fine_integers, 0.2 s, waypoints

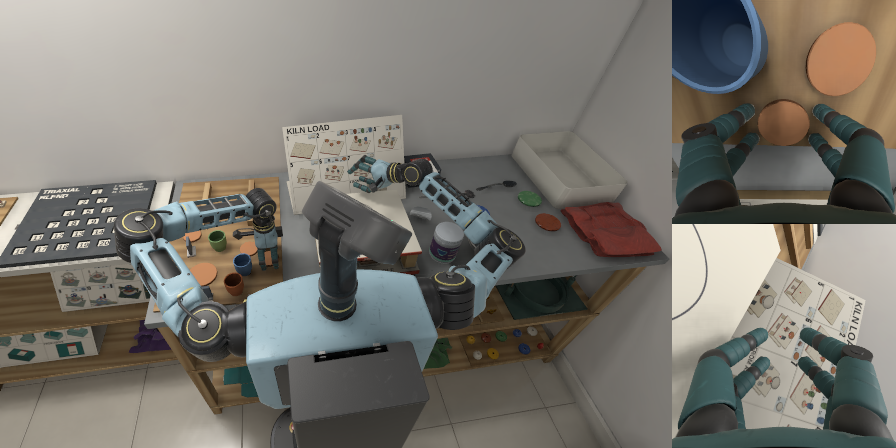R 628 -164 172, 61 64 -46, 28 37 89, 32, tips 19 -24 131, 19 25 131, -19 24 131, -19 -24 131. L 451 140 23, 0 0 -100, 100 -1 0, 60, tips 19 38 130, 19 -38 131, -19 -37 131, -19 37 131. Base. Camera -297 70 918, 69 -13 -72, -16 -99 2
62826,-16434,17201,8256,22348,13266,3239,1872,-2407,13088,1857,2452,13078,-1857,2433,13080,-1857,-2445,13140,45126,13961,2296,-22275,-22122,60,5955,1897,3768,13049,1857,-3807,13087,-1857,-3719,13088,-1857,3712,13053,0,0,0

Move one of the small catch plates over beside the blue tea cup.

62842,-16381,17202,8257,22331,13293,3225,1871,-2416,13064,1857,2499,13088,-1857,2439,13110,-1857,-2470,13133,45124,13985,4110,-22262,-22114,71,5047,1864,3243,13035,1857,-2970,13037,-1857,-2925,13038,-1857,2970,13010,-2,-4,-2
